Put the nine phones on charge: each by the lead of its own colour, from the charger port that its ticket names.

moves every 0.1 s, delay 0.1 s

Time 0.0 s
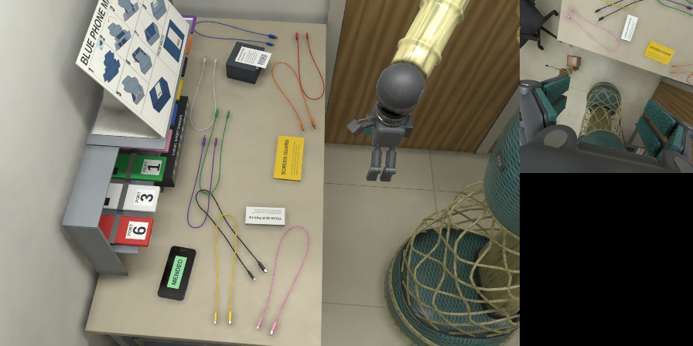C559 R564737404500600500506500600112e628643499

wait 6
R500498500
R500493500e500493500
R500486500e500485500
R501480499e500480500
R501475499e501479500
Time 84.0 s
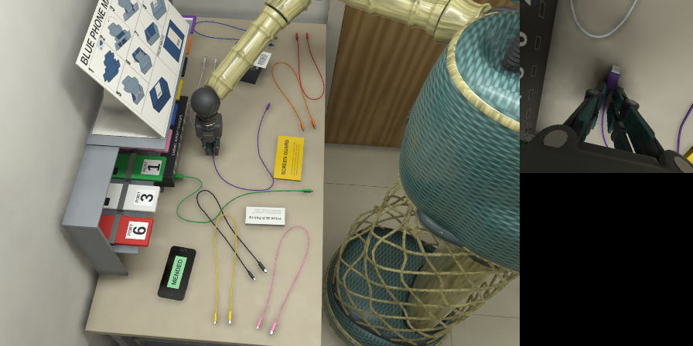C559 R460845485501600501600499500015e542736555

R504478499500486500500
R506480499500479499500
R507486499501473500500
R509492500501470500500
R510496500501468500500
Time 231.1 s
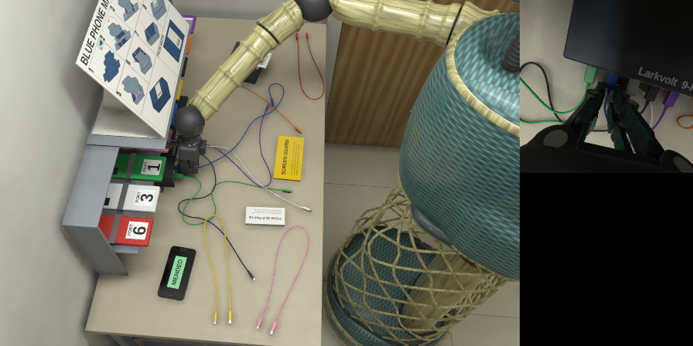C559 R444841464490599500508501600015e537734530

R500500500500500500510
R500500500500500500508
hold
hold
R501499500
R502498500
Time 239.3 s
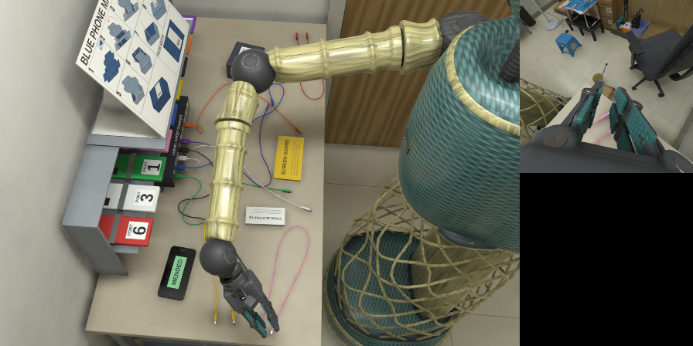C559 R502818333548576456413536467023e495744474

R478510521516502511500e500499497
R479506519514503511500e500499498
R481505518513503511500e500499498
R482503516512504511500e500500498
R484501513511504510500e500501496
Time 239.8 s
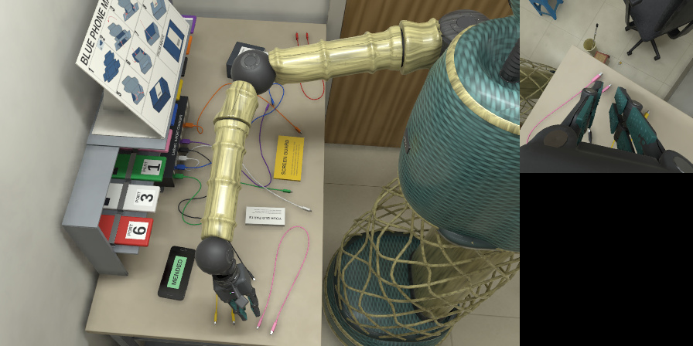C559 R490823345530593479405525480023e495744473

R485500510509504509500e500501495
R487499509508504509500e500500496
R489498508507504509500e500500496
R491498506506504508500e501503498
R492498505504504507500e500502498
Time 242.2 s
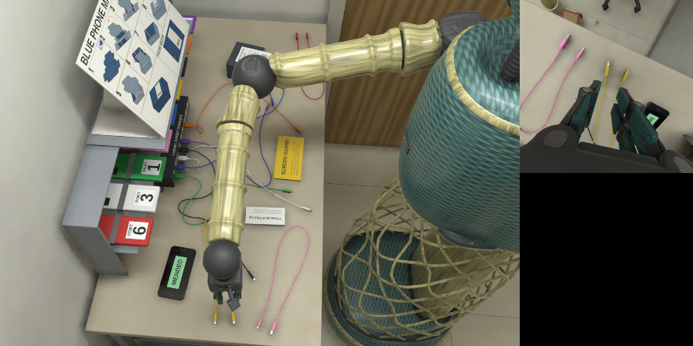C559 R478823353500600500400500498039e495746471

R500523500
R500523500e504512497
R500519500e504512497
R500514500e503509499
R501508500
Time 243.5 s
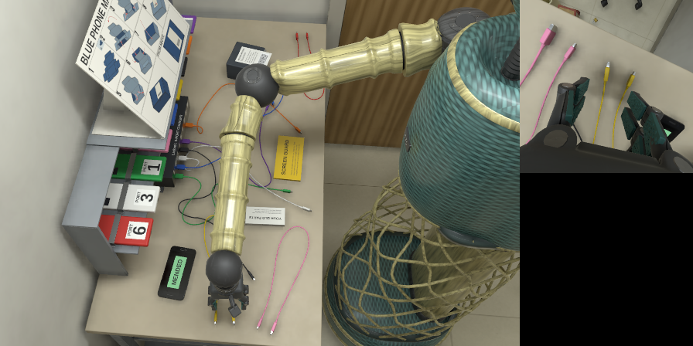C559 R478837353499600500400499498066e497753469

R504504500500498507460
R506506499499496509468
R506507499499495511500e499497501
R507507499499495511500e500500502
R507506499499496511500
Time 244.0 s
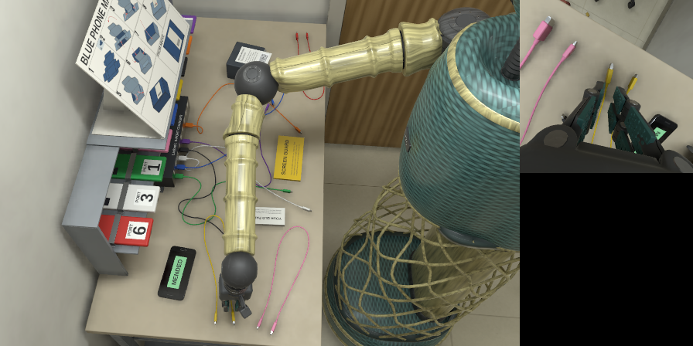C559 R480840353486599499401486492018e496751470

R506506500499496510500
R504505499499497508500
R503504499499498505500
hold
hold
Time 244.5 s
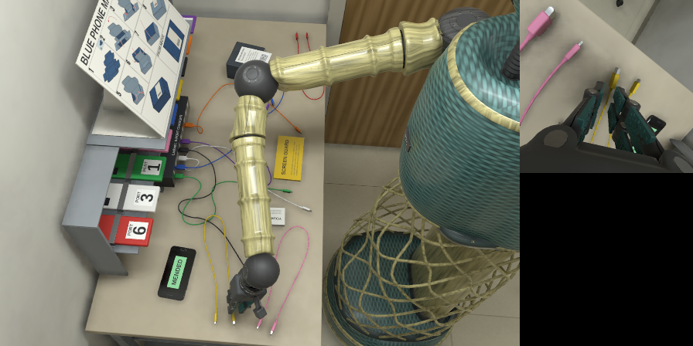C559 R483842352470595495406470486018e496750470

hold
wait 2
R500501501
R500502501
R500502500
R500502499
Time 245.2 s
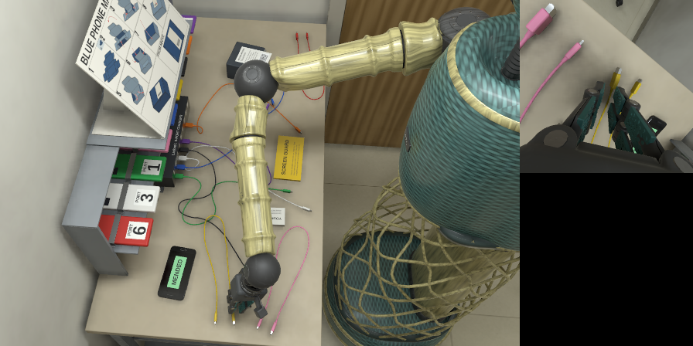C559 R483843353470595495406470486018e496750470

R500502500
R500502500
R500500500
hold
hold
hold
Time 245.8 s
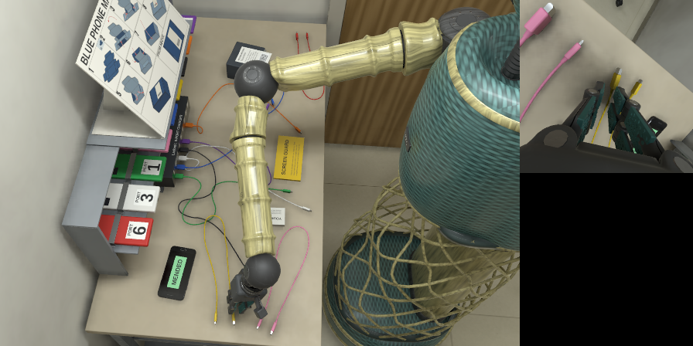C559 R483844353470595495406469486018e496750470

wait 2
R501500499
R501501499501500501500
R500502499
R500500500500500500500
hold
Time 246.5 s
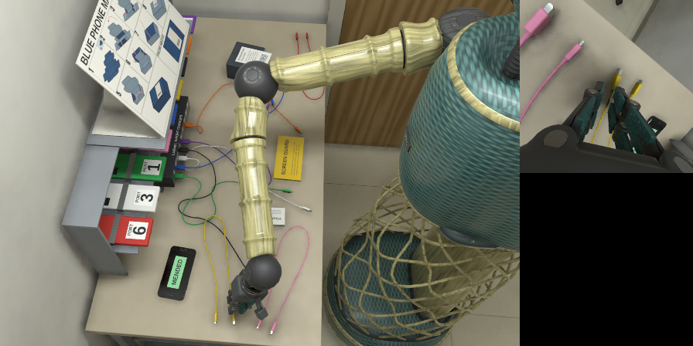C559 R483844353469595496406469486018e496750469

hold
hold
hold
hold
hold
R500501499
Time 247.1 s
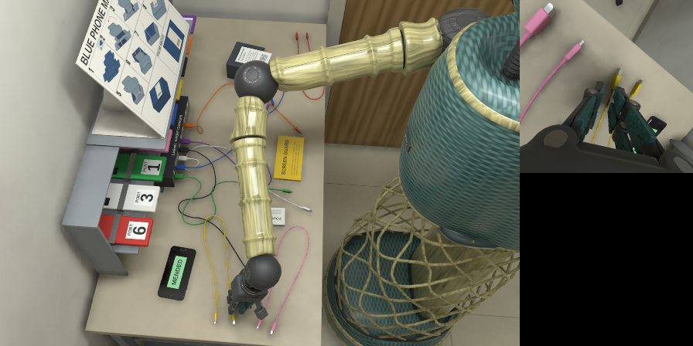C559 R483844353469595496406469486018e496750469

hold
R498501499
R496501499
R495501499
R495501499
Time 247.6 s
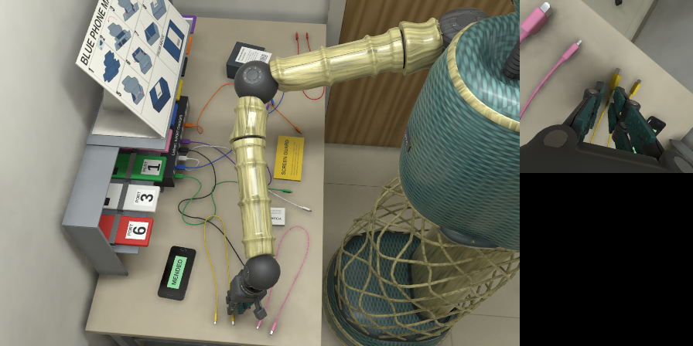C559 R482844352469595496406469486018e496750469

R496502499
R496503499
R497503500501500497500
R498503500501500494496
R498502499501500495500
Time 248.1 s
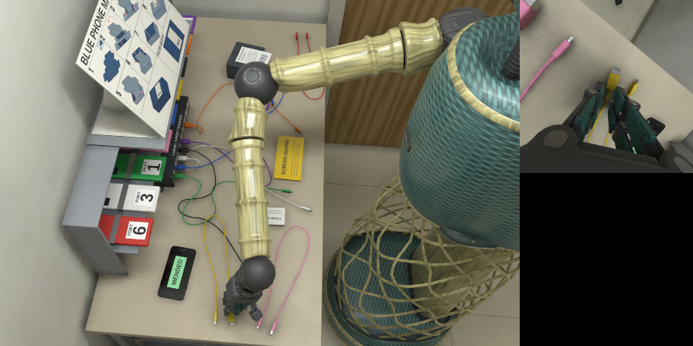C559 R480845352471596496405471486018e496750468

R498501500500500497500
R499501500500500497500
R499500500501500496500e501505500
R499500500502500492500e502507499
R498500499502500488500
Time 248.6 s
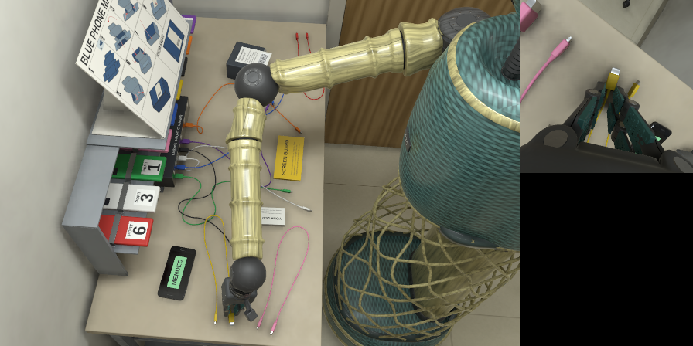C559 R479845352479598497403479486016e497751468

R497500499502500487500
R498501500501500487500
R498502500500500492500
R499503500
R500504500
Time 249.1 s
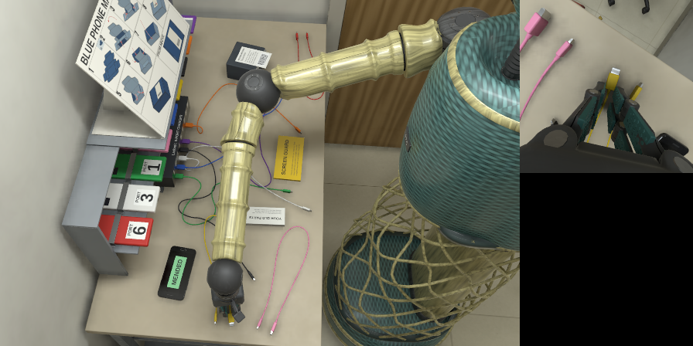C559 R478846352500600500401500485016e498754466

hold
R500504500500500500492
R500504500500500500492
R500504500500500500492
hold
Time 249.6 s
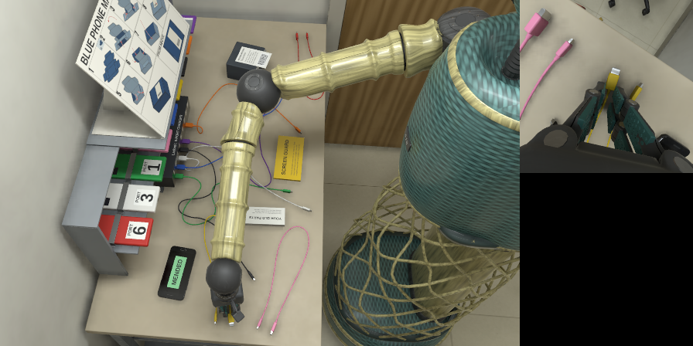C559 R478846352500600499401500485015e498755466

hold
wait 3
R500500500e500502500
R500495501e499499501
R500485505501502500500e498493507
R500477512500504501500e496488514
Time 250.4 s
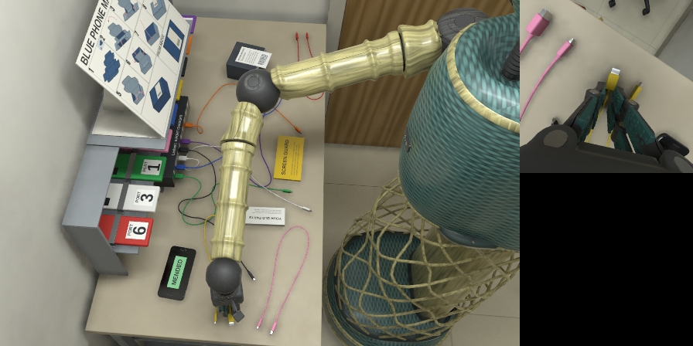C559 R478844352500600499401500486015e498755467

R501477524500508500500e495486526
R501481536500512500500e496488538
R499487547500515500500e499493550
R499494556500516499500e502496556
R500498560500517499500e505497559
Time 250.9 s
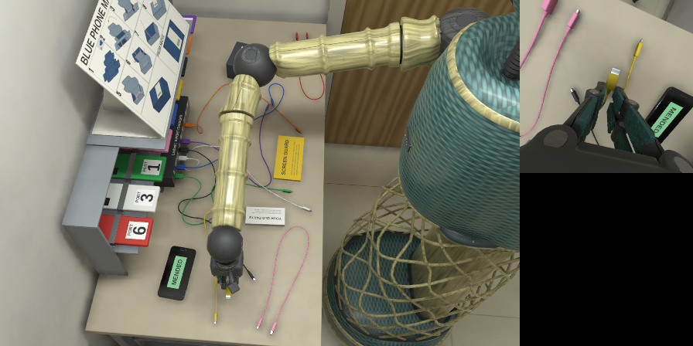C559 R478835370499600499400499506015e496749484

R500499561500518500500e508497559
R500500561500518500500e511497558
R500500561500518499500e514498557
R499501561500518499500e517499556
R499501560500518500500e519497554
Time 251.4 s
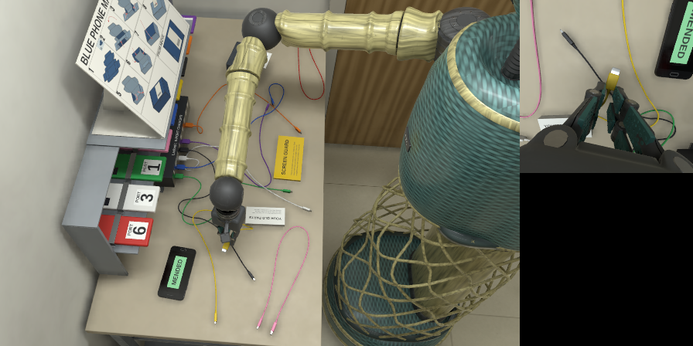C559 R478834404499600498408500539015e501747516

R499500559500518500500e521496552
R499500559500518500500e524497551
R499500559500518500500e526496549
R499500559500518500500e528496547
R499500558501517500500e529497544
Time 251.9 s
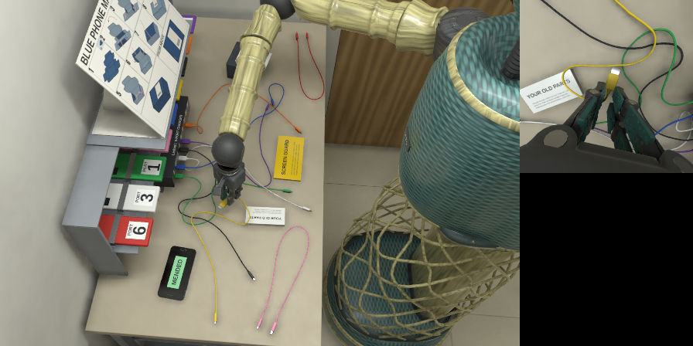C559 R477834436498600498427500568015e513745545

R499500558501517500500e530496541
R499500557500518500500e532495540
R498500557500518500500e534496539
R498500558500518500500e534494536
R498500558500518500500e535494534
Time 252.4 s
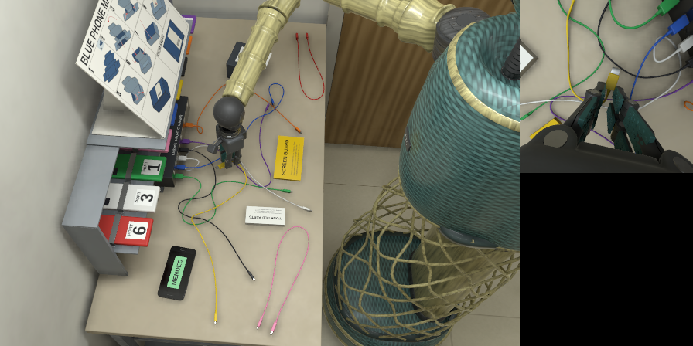C559 R476834468497600498453500588015e531743569

R497499557500518500500e534495530
R497499557501518500500e534496528
R497500557501517501500
R496500556500517501500
R493501552500517500500e527496518
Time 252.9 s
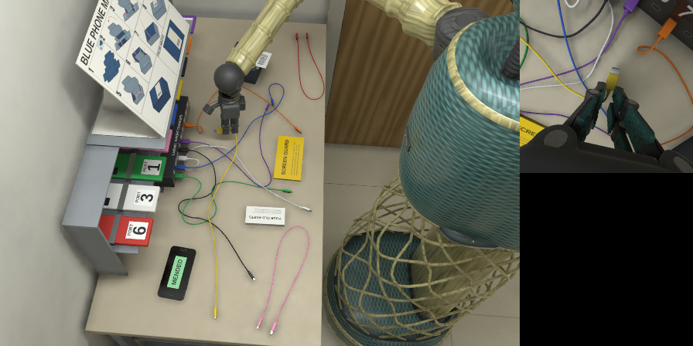C559 R474834500496600500485500599015e550740586

R491503546501515500500e520500512
R483507535501511500500
R475510524501507501500
R471512512501504501500
R470511504e482507488
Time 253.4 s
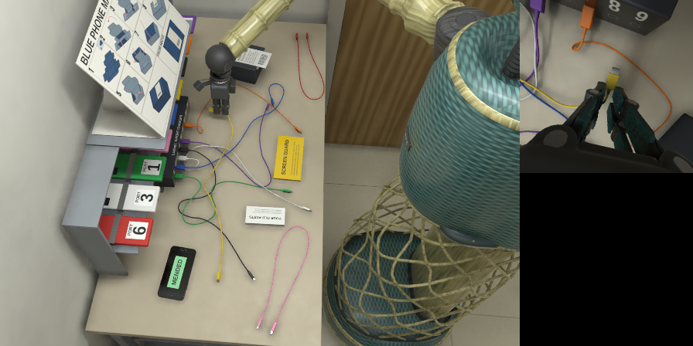C559 R465838520496600501507500600015e557739590

R475507500500500500500e483507488
R482503499e489504492
R490500499
R497500499
hold
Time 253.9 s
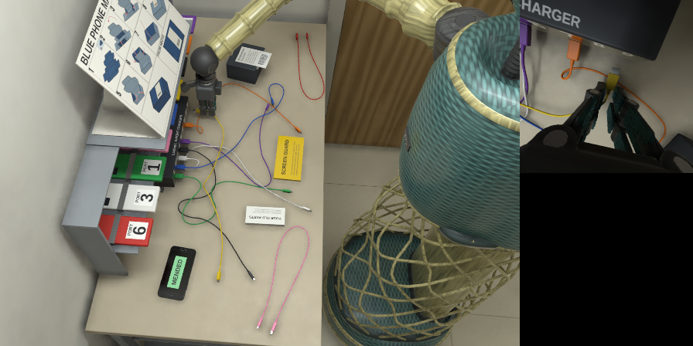C559 R455841521496600501508500600015e550742585

R500500499
hold
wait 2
R498499500
R496499502
R493499503500500499500
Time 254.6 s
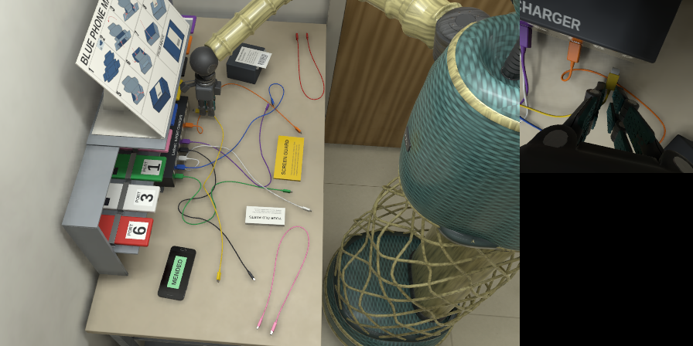C559 R454841521496600501508500600015e550742585

R492500503
R493500501
R496499501500500500500
R498499500
hold
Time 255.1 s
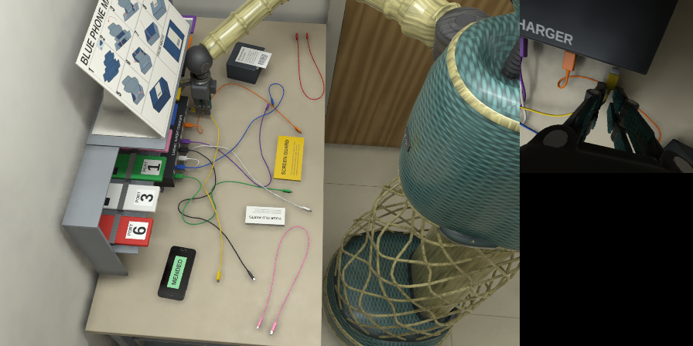C559 R451841522497600500508500600015e548742584

hold
hold
R499499500
R497499500
R495499500
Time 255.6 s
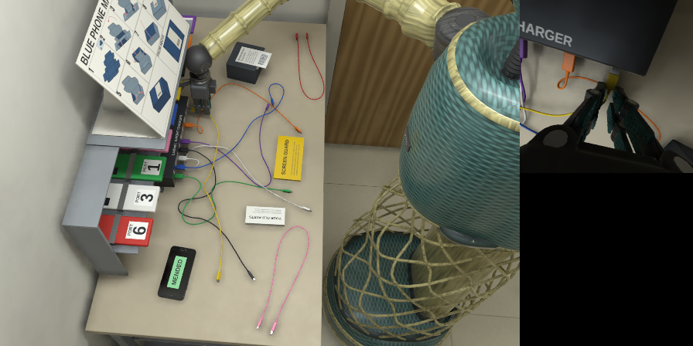C559 R450841523497600500508500600015e547742583

R494499500
R493499500500500501500
R494499500500500503500
R495499500500500504500
R495499500501500504500
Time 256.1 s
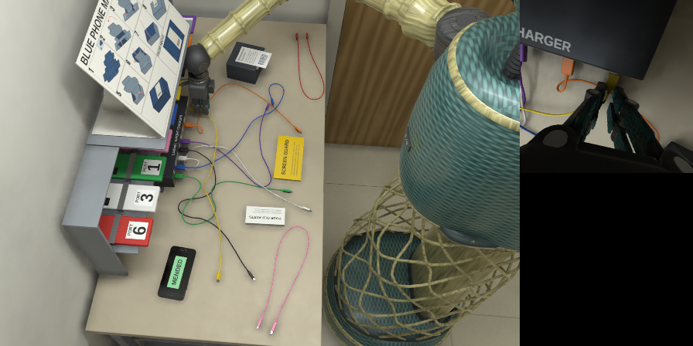C559 R449841523496600500508500600015e546742583

R494498500501500505500
R493498500500500505500
R493498500500500505500
R494498500
hold
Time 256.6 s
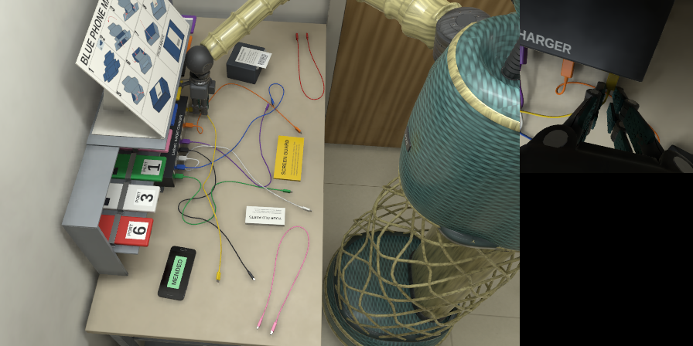C559 R448841523491600501508500600015e548741584

R494497500
hold
R493497500
hold
hold
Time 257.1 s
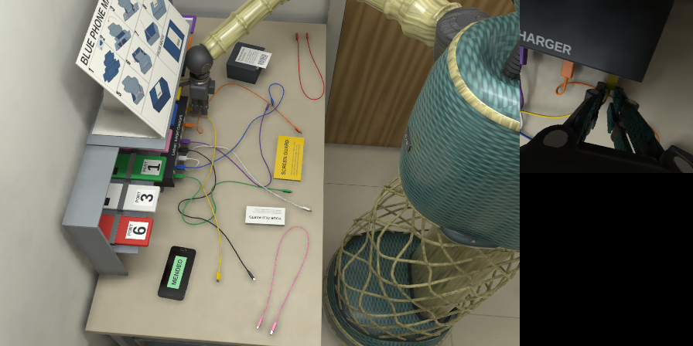C559 R448841523492600501508500600015e547741583

hold
R493498500
hold
hold
hold
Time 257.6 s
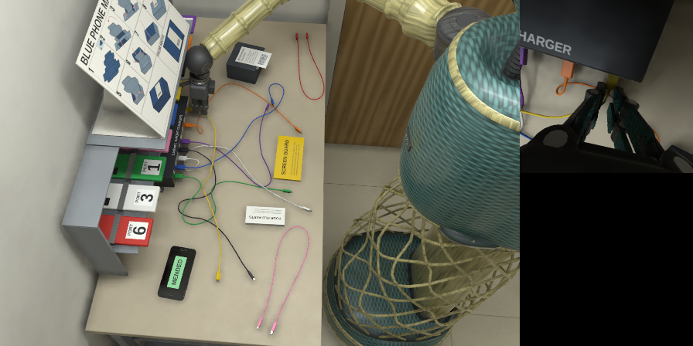C559 R448841523492600501508500600015e547741583

R499500500500500500500
R500499499500500501500
R500499499500500503500
R500498499
hold
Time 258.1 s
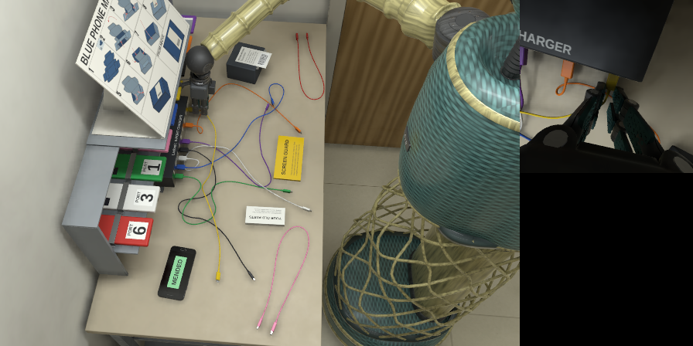C559 R448841523491600501508500600015e548741584

hold
hold
R501498499
hold
hold
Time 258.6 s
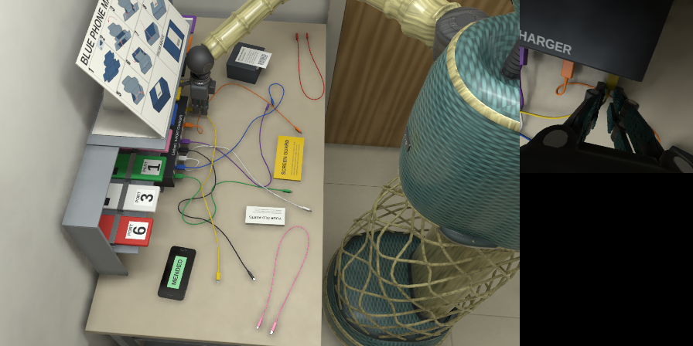C559 R448841523490600500508500600015e548741584

hold
hold
hold
hold
hold
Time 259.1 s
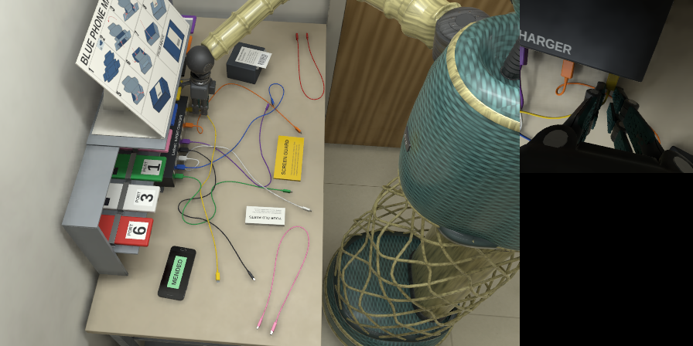C559 R448841523490600500508500600015e548741584

hold
hold
hold
hold
hold
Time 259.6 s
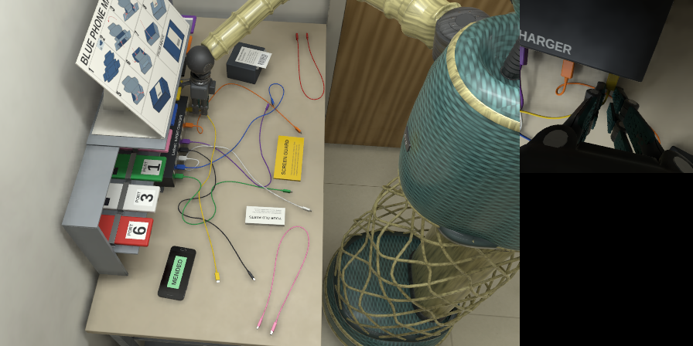C559 R448841523490600500508500600015e548741584

hold
hold
hold
hold
hold
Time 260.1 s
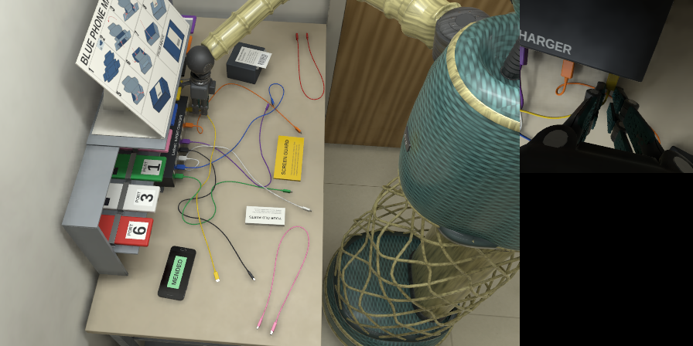C559 R448841523490600500508500600015e548741584

hold
hold
hold
hold
hold
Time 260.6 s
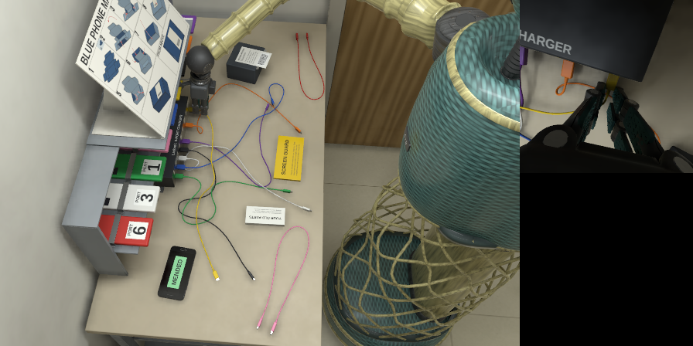C559 R448841523490600500508500600015e548741584

hold
hold
hold
hold
hold
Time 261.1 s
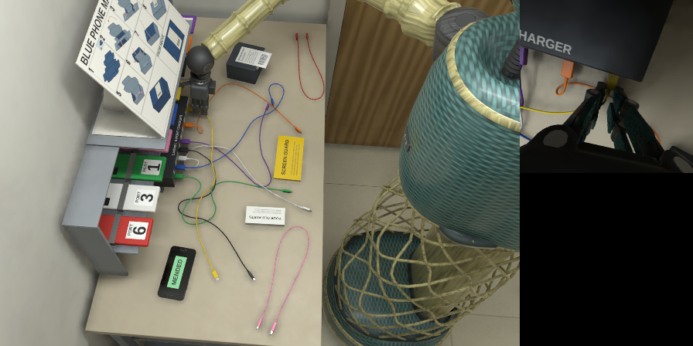C559 R448841523490600500508500600015e548741584

hold
hold
hold
hold
hold
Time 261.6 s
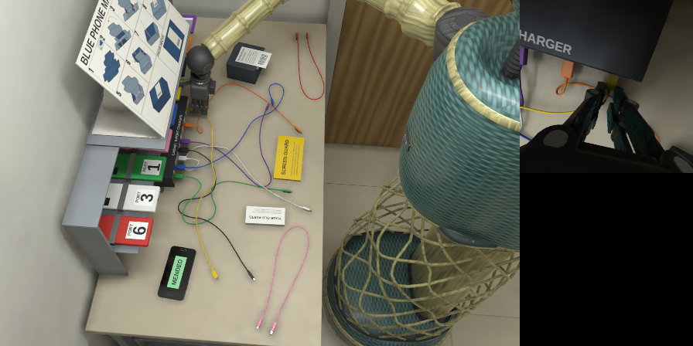C559 R448841523490600500508500600015e548741584

hold
hold
hold
hold
hold
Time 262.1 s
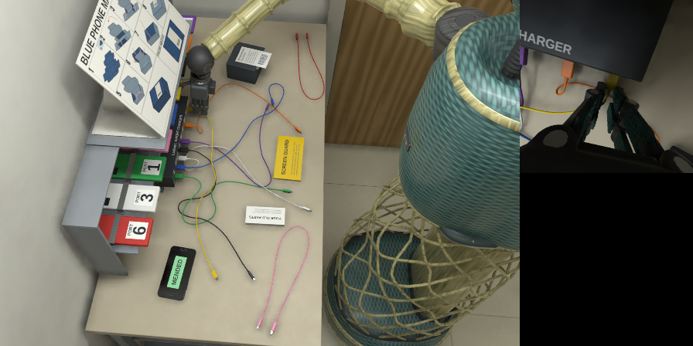C559 R448841523490600500508500600015e548741584

hold
hold
hold
hold
hold
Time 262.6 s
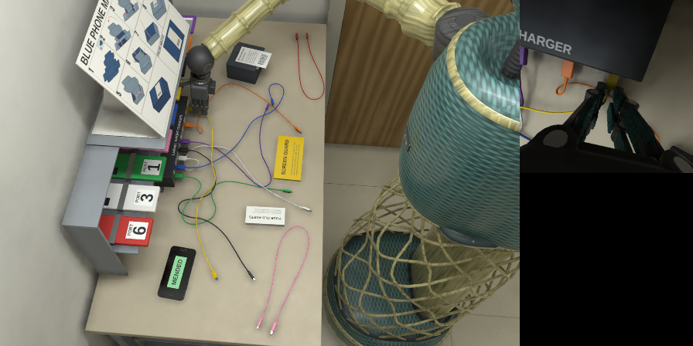C559 R448841523490600500508500600015e548741584

hold
hold
hold
hold
hold
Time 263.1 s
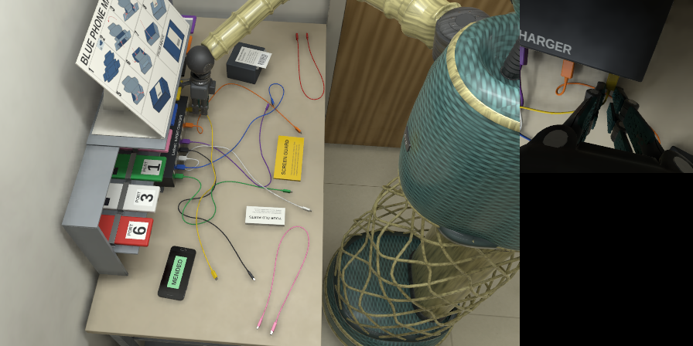C559 R448841523490600500508500600015e548741584

hold
hold
hold
hold
hold
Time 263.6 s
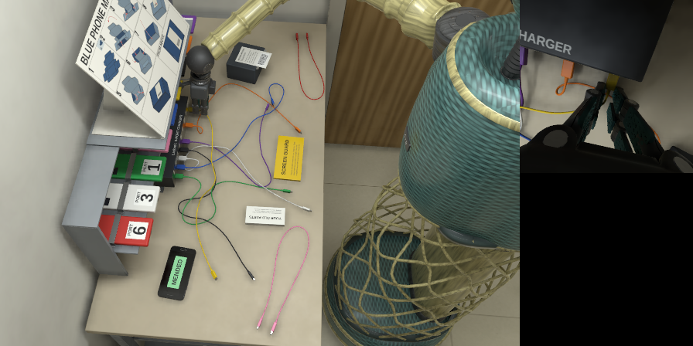C559 R448841523490600500508500600015e548741584

hold
hold
hold
hold
hold
